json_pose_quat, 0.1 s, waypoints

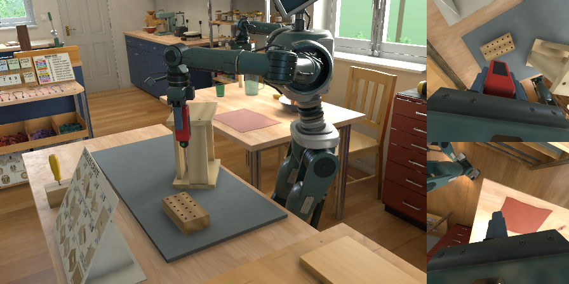R 222 -436 350, 0 0 -100, 88 -47 -1, 0. L 460 395 352, 2 0 -100, -14 -99 -1, 42. Base. Camera 328 1536 737, 3 -93 -37, -100 -1 -5
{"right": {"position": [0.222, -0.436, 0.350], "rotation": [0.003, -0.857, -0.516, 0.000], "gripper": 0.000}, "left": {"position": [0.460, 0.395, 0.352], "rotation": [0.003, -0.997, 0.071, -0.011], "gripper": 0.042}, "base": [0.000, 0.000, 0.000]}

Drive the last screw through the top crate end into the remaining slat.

{"right": {"position": [0.222, -0.436, 0.349]}, "left": {"position": [0.461, 0.417, 0.331], "rotation": [0.000, -0.999, 0.050, -0.013], "gripper": 0.032}}
